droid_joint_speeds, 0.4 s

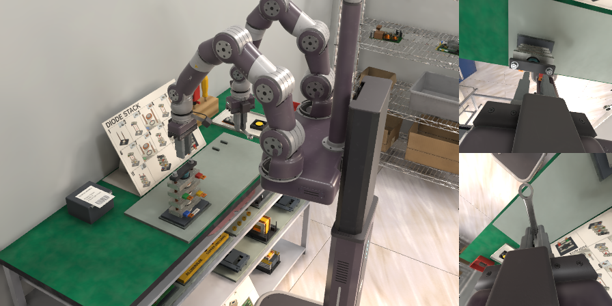R joints -5 10 30 123 -1 17 -134, 331 -165 212, 0 0 -100, 65 76 0, 13. L joints -10 12 30 101 -1 37 0, 412 129 257, 0 1 -100, -18 -98 -1, 25. Torso joints 836. Base. Camera -354 1568 1324, 32 -77 -55, -92 -39 0

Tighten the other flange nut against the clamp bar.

[0.00, 0.00, 0.00, 0.00, 0.00, 0.00, 0.00, 1.00, -0.16, 0.04, 0.02, -0.02, 0.01, -0.03, 2.25, 0.73, 0.000, 0.000, 0.000, 0.000]
